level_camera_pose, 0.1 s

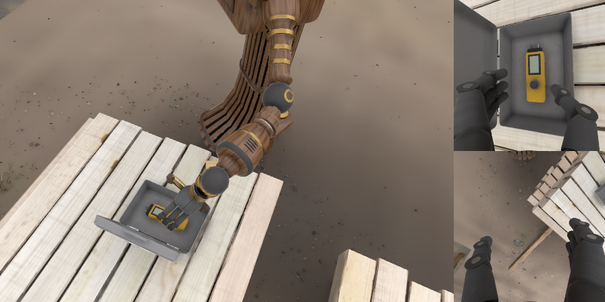R -416 508 951, 0 100 0, 39 0 -92, 126, tips 0 -75 145, 23 74 147, 0 74 147, -23 74 147. L -83 949 381, -50 86 -3, 45 29 85, 73, tips 0 46 145, 23 -44 146, 0 -44 146, -23 -45 146. Camera 1853, 7 84 54, 100 -9 0
R396627488500600500539500408126t500500500i500500500m500500500r500500500 L479737345450586497545529585073t500500500i500500500m500500500r500500500

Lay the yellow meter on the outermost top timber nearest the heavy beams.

L480740345446584496522519596074r500499500
